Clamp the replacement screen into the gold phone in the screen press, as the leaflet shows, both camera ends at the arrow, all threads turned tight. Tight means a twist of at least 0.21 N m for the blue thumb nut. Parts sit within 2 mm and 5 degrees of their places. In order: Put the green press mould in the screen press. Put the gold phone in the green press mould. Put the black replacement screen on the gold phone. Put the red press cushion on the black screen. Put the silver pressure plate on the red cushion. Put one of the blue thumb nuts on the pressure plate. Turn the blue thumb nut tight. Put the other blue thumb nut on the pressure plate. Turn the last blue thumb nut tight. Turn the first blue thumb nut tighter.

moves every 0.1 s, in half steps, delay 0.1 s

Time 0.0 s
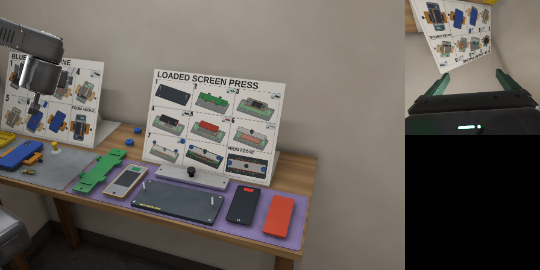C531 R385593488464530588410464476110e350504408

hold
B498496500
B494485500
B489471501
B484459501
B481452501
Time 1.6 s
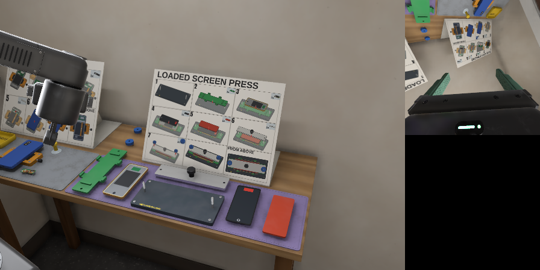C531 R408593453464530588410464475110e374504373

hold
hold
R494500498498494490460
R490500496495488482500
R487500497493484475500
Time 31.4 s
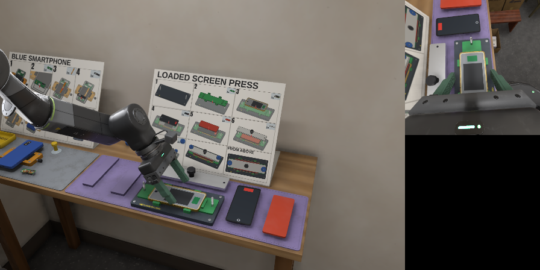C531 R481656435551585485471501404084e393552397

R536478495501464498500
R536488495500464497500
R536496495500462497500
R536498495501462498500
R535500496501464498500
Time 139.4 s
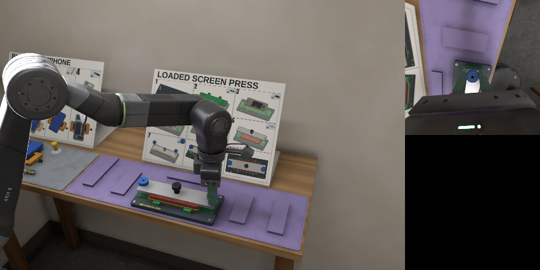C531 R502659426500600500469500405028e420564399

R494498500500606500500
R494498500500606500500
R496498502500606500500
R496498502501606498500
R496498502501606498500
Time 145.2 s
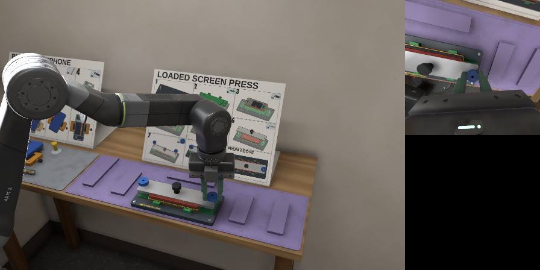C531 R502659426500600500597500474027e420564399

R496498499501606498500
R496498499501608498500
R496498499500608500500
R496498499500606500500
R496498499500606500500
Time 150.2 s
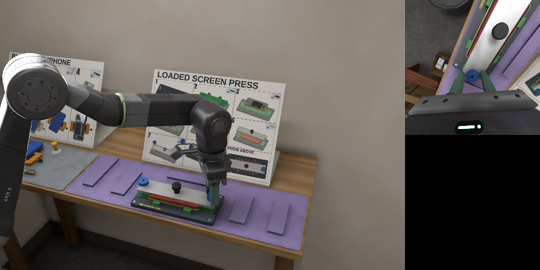C531 R502658426500600500477500597031e421564399

hold
hold
hold
R497498500501546498500
R497498500501592498500
R497498500500608500500
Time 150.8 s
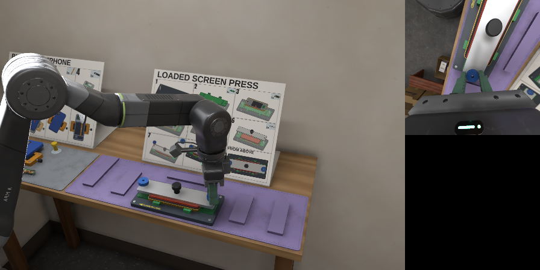C531 R502658426500600500511500599028e420564399

R497498500500610500500
R497498500500610500500
R497498500500608500500
R497498500500608500500
R497498500500610500500
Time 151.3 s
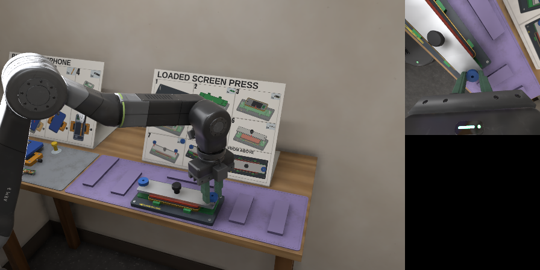C531 R502659426500600500591500541028e420564399

R496498499500610500500
R496498499500610500500
R496498499500610500500
R496498499502608501500
R496498499502608501500
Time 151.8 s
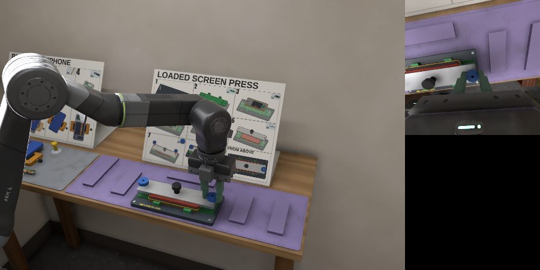C531 R502659426500600500581500442028e420564399

R496498499500610500500
R496498499500610500500
R496498499500610500500
R494498500500610500500
R494498500500608500500
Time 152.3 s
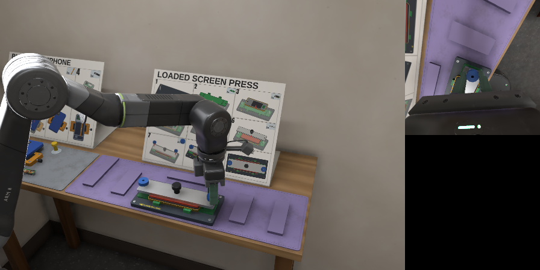C531 R502659426500600500490500400028e420564399

R494498500500608500500
R494498500502610501500
R494498500502610501500
R494498500500608500500
R496498502500608500500
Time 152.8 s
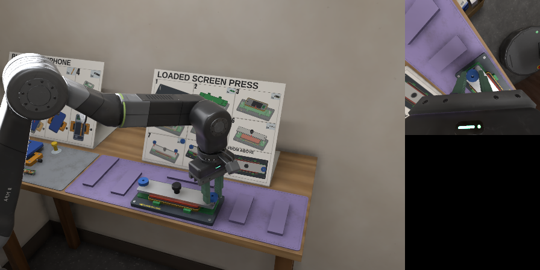C531 R502659426500600500410500457028e420564399

R496496502501602498510
R496496502501568498500
R496496502500522500500
R496496502500468500500
R498498499501424498500
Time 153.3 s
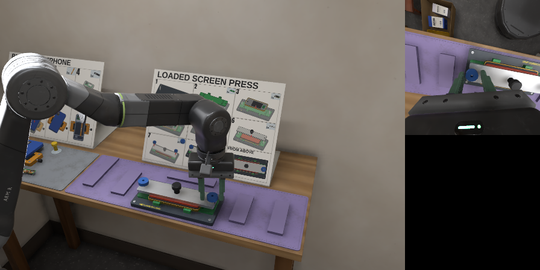C531 R501658427500600499400500496038e420564400

R498500499501406498500
R498498499500406500500
R497498500500406500500
R497498500500404500500
R498498499500404500500
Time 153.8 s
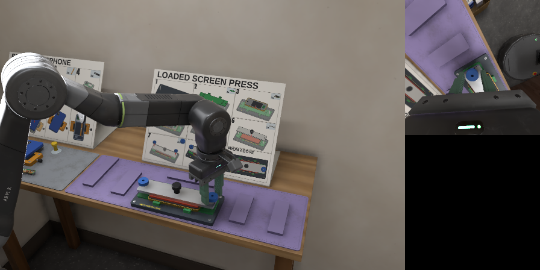C531 R501658426500600500441500419038e420564399

R498498499500406500500
R498498499500406500500
R497498500500406500500
R497498500498406499500
R497498500498404499500
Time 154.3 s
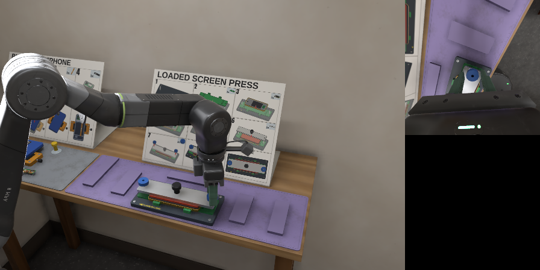C531 R502658426500600500527500404038e420564399

R497498500500404500500
R498498499500412500462
R498498499500442500500
R497498500500476500500
R497498500500494500500
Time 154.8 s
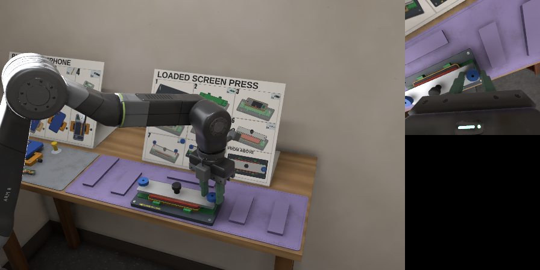C531 R502658426500600500579500438029e420564399

hold
hold
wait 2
R497498500500524500500
R497498500500548500500
R497498500500556500500
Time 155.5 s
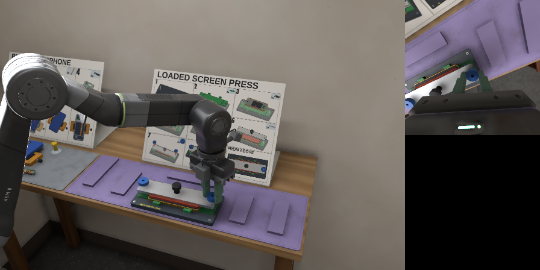C531 R502658426500600500571500430029e420564399

R497498500500558500500
R497498500500558500500
R497498500500556500500
R497498500500556500500
R497498500500556500500
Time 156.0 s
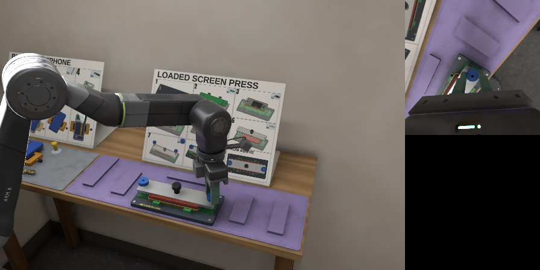C531 R502658426500600500519500402029e420564399

R497498500500556500500
R497498500500558500500
R497498500500558500500
R497498500500558500500
R497498500500558500500
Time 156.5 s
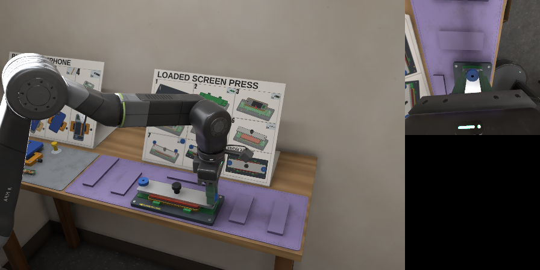C531 R502658426500600500466500406029e420564399

R497498500500556500500
R497498500500542500500
R497498500500528500500
R498498499500520500500
R498498499501518498500
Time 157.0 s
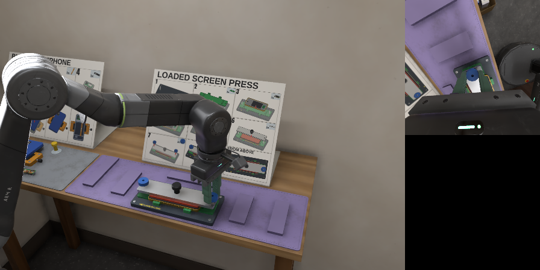C531 R502658427500600500436500423027e421564399

R498498499501522498500
R498498499500524500500
R498498499500536500500
R498498499500552500500
R498498499500560500500
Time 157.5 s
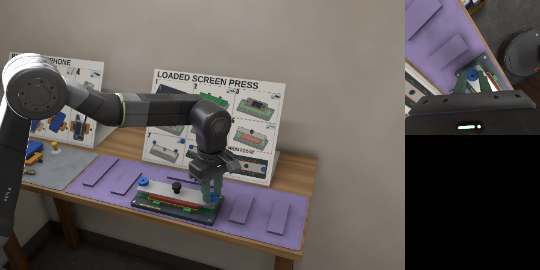C531 R502658427500600500417500445027e420564399

R496498499500558500500
R496498499500544500500
R496498499500530500500
R497498500500500500500
hold
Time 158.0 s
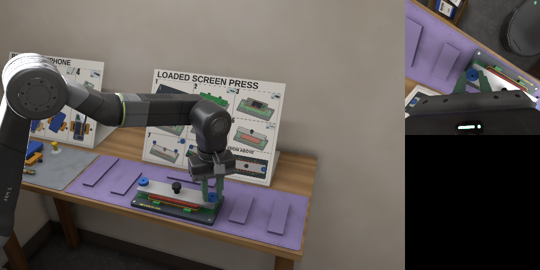C531 R502658427500600500404500471027e420564399

hold
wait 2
R497498500500500500500
R497498500500520500500
R497498500500544500500
R497498500500498500500
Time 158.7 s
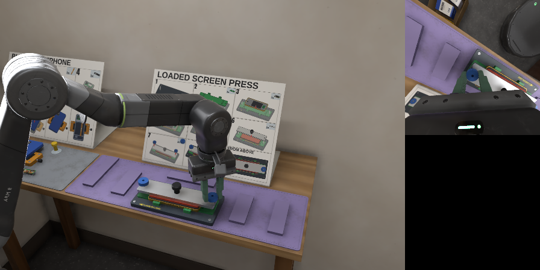C531 R502658427500600500402500478027e421564399

hold
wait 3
R497498500500496500517
hold
hold
hold
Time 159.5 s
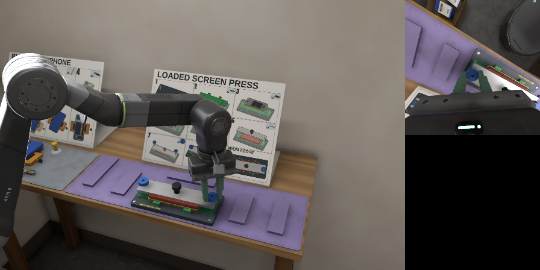C531 R502658427500600500403500475027e421564399

hold
hold
R498498499
hold
hold
R497498500500460500500
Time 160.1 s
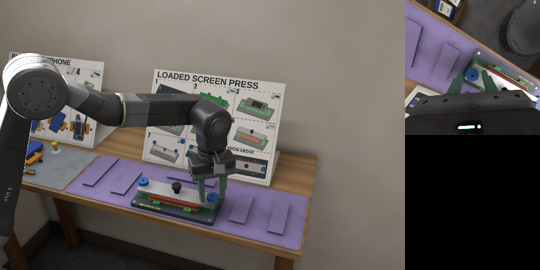C531 R502658427500600500404500473044e421564399

R497498500500418500500
R498498499501404498500
R498498499501402498500
R497498500500402500500
R497494500500408500500
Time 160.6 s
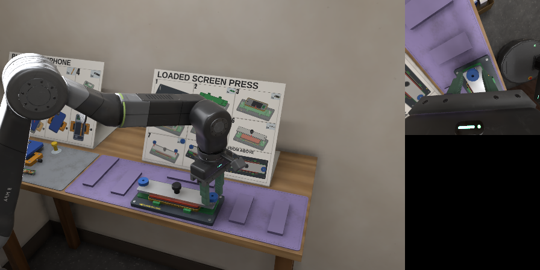C531 R502658427500600501449500414044e421564399

R494472500500440500500
R487448502498474499500
R475450507498480499500
R463466512500470500500
R458484514500466500500
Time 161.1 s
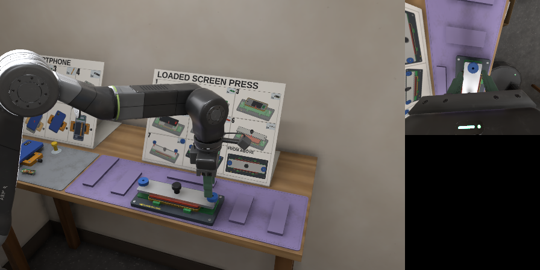C531 R498650428500600500492500400044e415560398

R457494513500466500500
R457498513500464500500
R458498514500464500500
R457498516500466500500
R457498513500466500500
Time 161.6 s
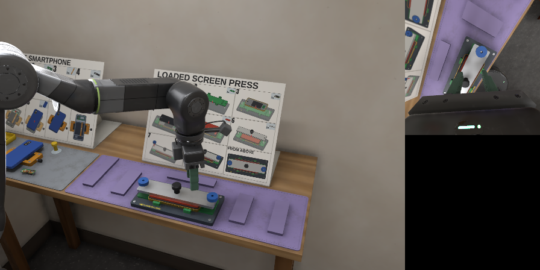C531 R487649432500600500526500403044e407557397

R457498513500464500500
R458498514500464500500
R458498514502466501500
R457498513502466501500
R457498513500466500500
